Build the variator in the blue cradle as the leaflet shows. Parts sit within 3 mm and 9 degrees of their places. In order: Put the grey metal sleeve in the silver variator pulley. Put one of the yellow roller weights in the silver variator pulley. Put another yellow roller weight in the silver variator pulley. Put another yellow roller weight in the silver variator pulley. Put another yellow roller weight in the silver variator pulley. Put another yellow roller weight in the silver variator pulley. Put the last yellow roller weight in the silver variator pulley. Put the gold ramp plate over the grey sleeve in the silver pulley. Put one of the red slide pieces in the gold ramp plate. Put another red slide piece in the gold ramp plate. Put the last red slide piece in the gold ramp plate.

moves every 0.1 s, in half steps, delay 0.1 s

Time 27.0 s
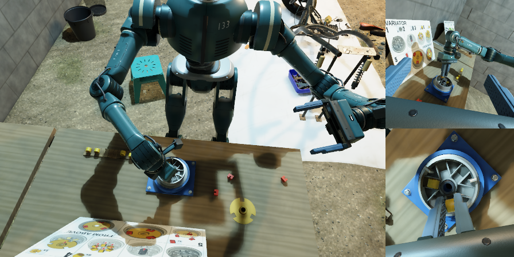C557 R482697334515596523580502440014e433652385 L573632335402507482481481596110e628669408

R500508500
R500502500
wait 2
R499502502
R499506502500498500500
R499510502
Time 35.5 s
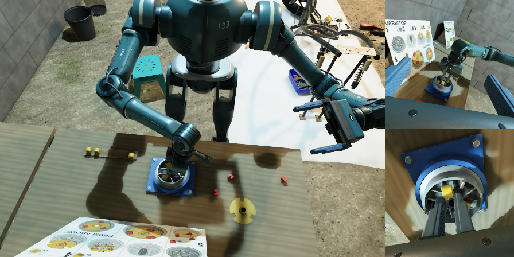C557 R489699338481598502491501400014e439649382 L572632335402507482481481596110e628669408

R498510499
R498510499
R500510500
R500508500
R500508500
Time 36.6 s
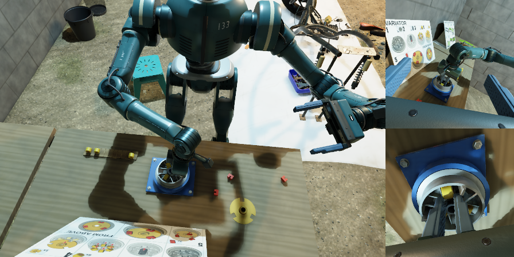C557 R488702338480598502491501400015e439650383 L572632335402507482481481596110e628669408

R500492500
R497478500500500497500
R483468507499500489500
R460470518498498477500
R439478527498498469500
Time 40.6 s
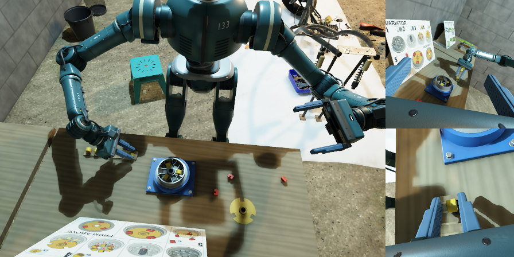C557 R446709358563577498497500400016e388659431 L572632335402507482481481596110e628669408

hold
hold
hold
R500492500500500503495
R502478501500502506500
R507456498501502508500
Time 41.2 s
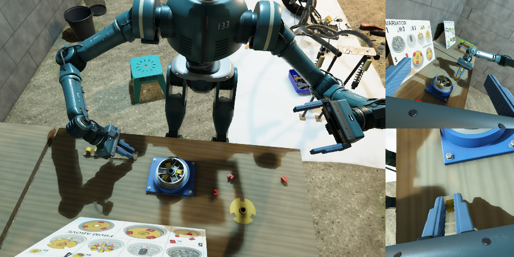C557 R447707358562579498496500400014e388658431 L572632335402507482481481596110e628669408

R515436492501502514500
R531428482501502517500
R552436471501502520500
R568456461503502518500
R579478455503502518500
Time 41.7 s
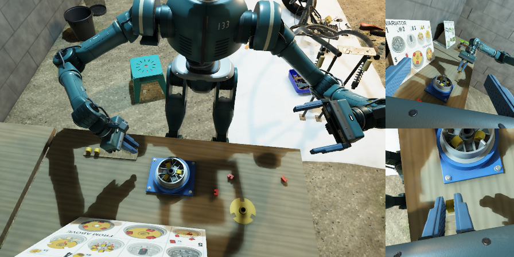C557 R457691352548588498494501400014e393655418 L572632335402507482481481596110e628669408

R582494452500502518500
R583502450500502518500
R574512455501502520500
R557524465501502520500
R537532479501502517500
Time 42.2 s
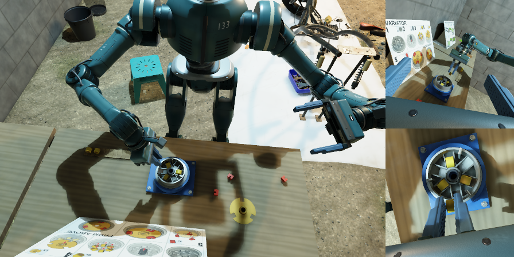C557 R477693340531595499493501400014e412654397 L573632335402507482481481596110e628669408

R516530490501502514500
R503522497499502510500
hold
hold
hold
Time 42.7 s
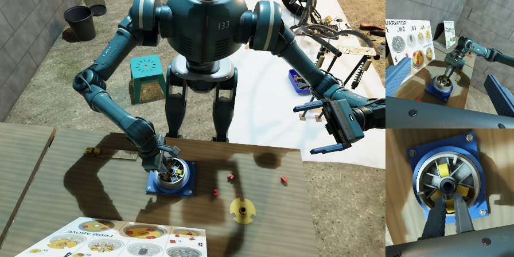C557 R479698339524597498491500400014e415654394 L572632335402507482481481596110e628669408

R502502501
R502506501501498498500
R502510501
R502512501
R500512500
R501510498
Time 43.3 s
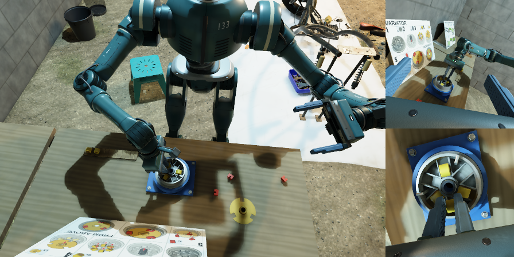C557 R479700339524597499492501400014e415656395 L572632335402507482481481596110e628669408

R501510498
R500510500
R499508502
hold
hold
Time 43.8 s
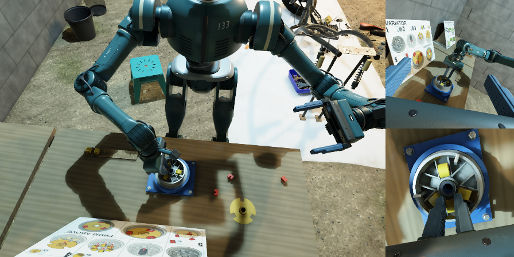C557 R480702339524597499492501400014e415656395 L572632335402507482481481596110e628669408

R500500500
hold
R500500500500500500514
R500500500500500500504
R500492500
R499476502
R479464506501500496500
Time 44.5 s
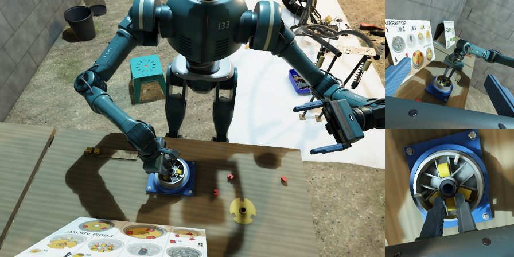C557 R479700339524597499492501400018e415656395 L572632335402507482481481596110e628669408

R447464515499502492500
R418476524498502490500
R408490529499500489500
R403496529499500489500
R403498529499500489500
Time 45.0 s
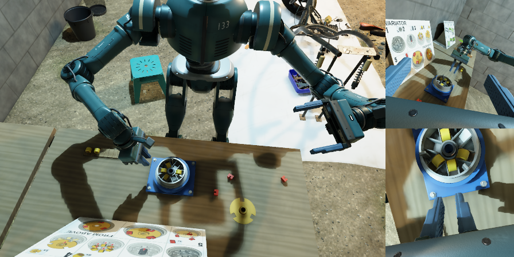C557 R459695345533594498491501400018e399654409 L573632335402507482481481596110e628669408

R401500531499500489500
R403500529499500489500
R401500528499500489500
R401500528499502489500
R400498529499502489500
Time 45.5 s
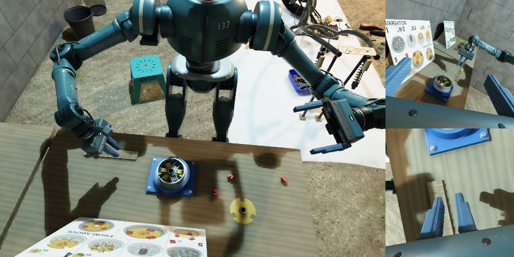C557 R432694353544590497491501400018e387651428 L573632335402507482481481596110e628669408

R403498529498500490500
R403502529498500490500
R403508529501500490500
R407522528501500490500
R418540524499500489500
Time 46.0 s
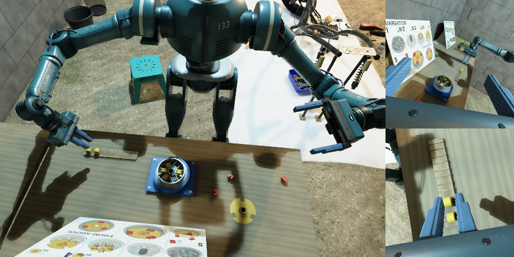C557 R406696362553585496491501400018e383647439 L572632335402507482481481596110e628669408

R440548517499502489500
R468546509498502490500
R489534504498500493500
R497516500
hold
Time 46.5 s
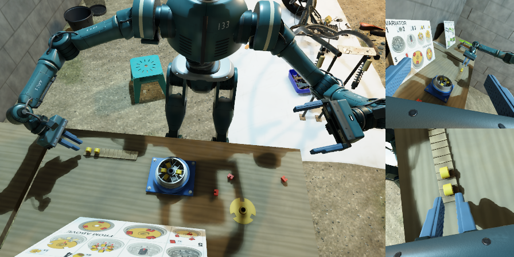C557 R397706364560580494490500401018e383650439 L572632335402507482481481596110e628669408

R500500500
hold
R503504500500500500510
R510508501500498500500
R514516502
R514524502502498501500
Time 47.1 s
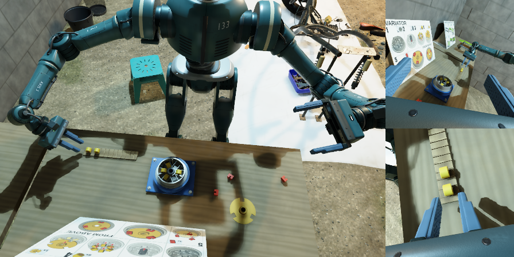C557 R398707364560580495491500400028e383651439 L572632335402507482481481596110e628669408

R510526501
R504524498
R501516498
R500508500
hold
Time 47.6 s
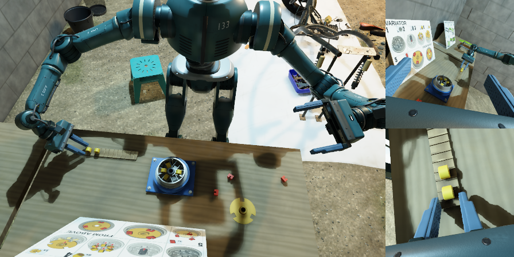C557 R400713364560580496491501400028e384653439 L572632335402507482481481596110e628669408

hold
hold
R500500500499500502481
hold
hold
hold
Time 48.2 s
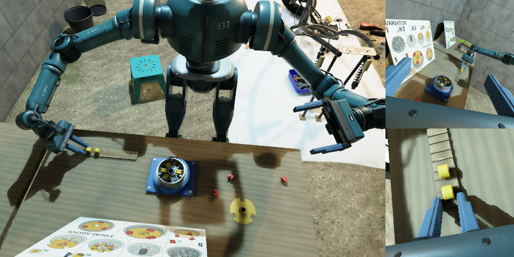C557 R400713364559580495491500400015e384653439 L572632335402507482481481596110e628669408

hold
hold
R500492500500498500495
R502478501500494503500
R508458499501488508500
R518438497501482514500
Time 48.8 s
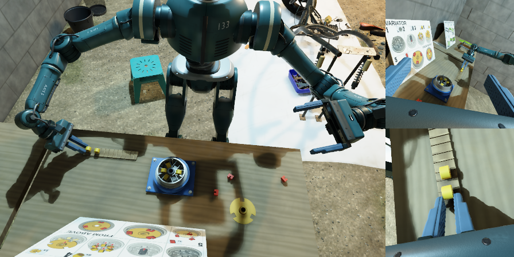C557 R400710365558581497495500400014e384651439 L572632335402507482481481596110e628669408

R536430492500476518500
R556432488499474520500e503480476
R574444482499474520500
R585460479499476520500
R592478477497476519500
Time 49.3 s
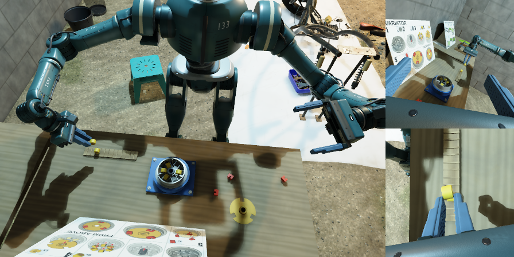C557 R414693361542591507517500401014e385648430 L572632335402507482481481596110e628669408

R595488477496474517500
R596494478496474517500
R596500478493474518500
R595502477493474518500
R595502477493474518500
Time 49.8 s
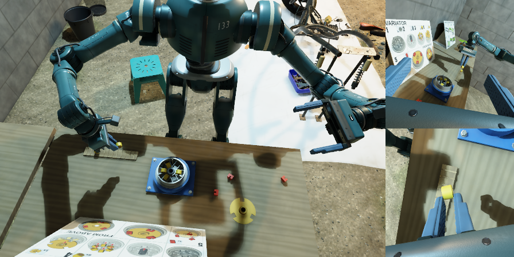C557 R440691355522597511540501409014e395650413 L572632335402507482481481596110e628669408

R596502475490476518500
R596502475488474516500
R596502475488474516500
R596502475488474516500
R595504477487474515500
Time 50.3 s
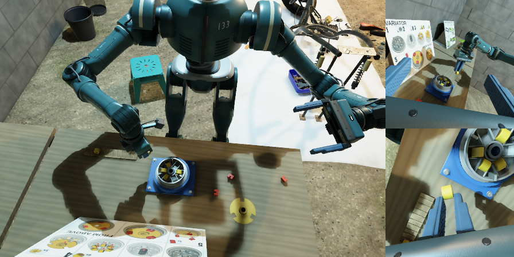C557 R466691347504600505561501421014e413651395 L572632335402507482481481596110e628669408

R592508477485474514500
R578516481485474514500
R554524486485476514500
R528528492486478509500
R510526498489482506500
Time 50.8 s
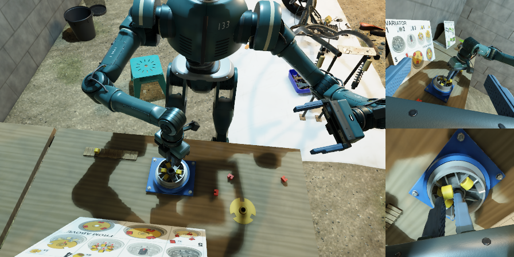C557 R486695342490599491578502438014e427650387 L573632335402507482481481596110e628669408

R503518500493490505500
R500508500
hold
hold
hold
hold
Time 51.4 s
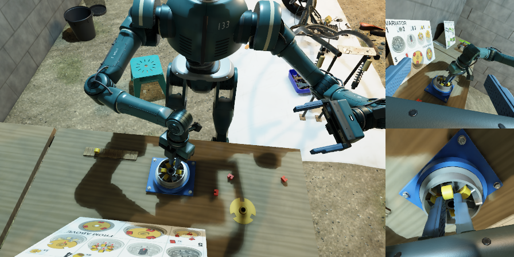C557 R487698342488598486582502443014e427651387 L572632335402507482481481596110e628669408

hold
R498500499
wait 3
R500502500
R498506499
R498510499
R498512499
R500512500
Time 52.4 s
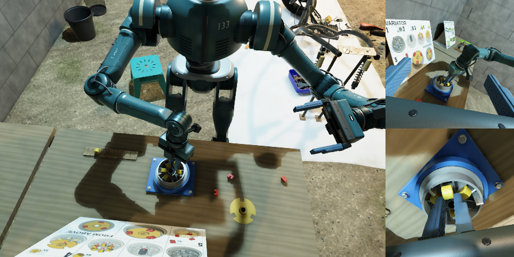C557 R486700342489598486582502443014e427652387 L572632335402507482481481596110e628669408

R500512500
R500508500
R500504500
hold
hold
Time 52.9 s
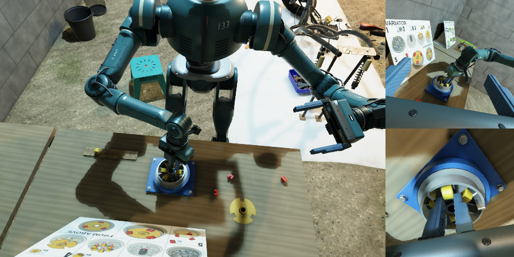C557 R486702342488598486582502443014e427653387 L572632335402507482481481596110e628669408

hold
R500500500500500500514
R500500500500500500504
R499492502501502498500
R496476502
R479468506505510497500
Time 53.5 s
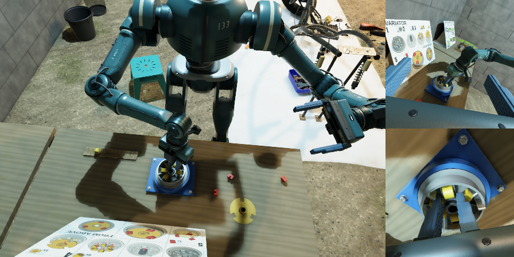C557 R486701342489599487582501442018e427652387 L572632335402507482481481596110e628669408

R453472512512520492500
R429482518515526486500
R415490521516528485500
R411496526516530482500
R410498525516530482500
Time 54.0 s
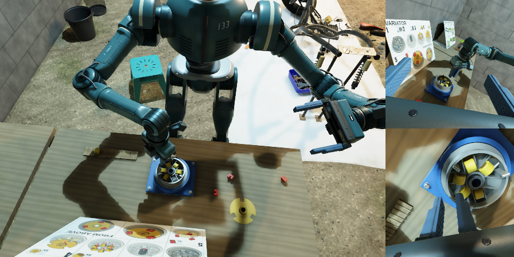C557 R470695346498600500568501427018e411651396 L572632335402507482481481596110e628669408

R408498523514528483500
R408498523513528482500
R410498525511530481500
R408498523510530479500
R408498523510528479500
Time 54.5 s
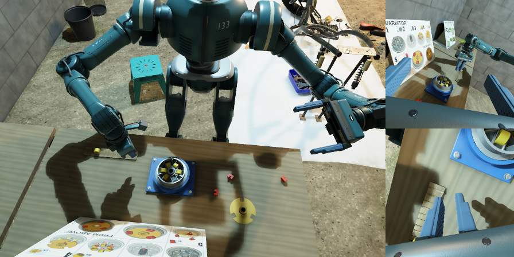C557 R445695353518598510545501411018e395651414 L573632335402507482481481596110e628669408

R408498523507530480500
R408500523507530480500
R408502523506528478500
R409510522504528477500
R413520520503530479500
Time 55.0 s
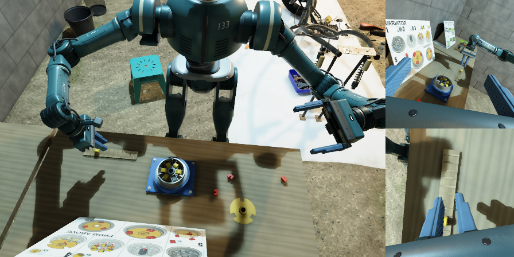C557 R420695360540591508519500402018e385648432 L573632335402507482481481596110e628669408

R429532518503530479500
R451540510501528477500
R472540505499524480500
R489530501499520486500
R496518499499512492500
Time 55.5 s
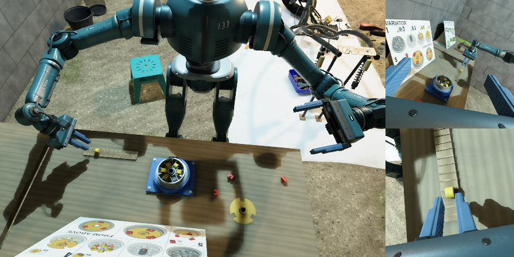C557 R406704363558581496493500400018e383649440 L572632335402507482481481596110e628669408

R498508499
hold
hold
R507506501500500500510
R511514502500498500500
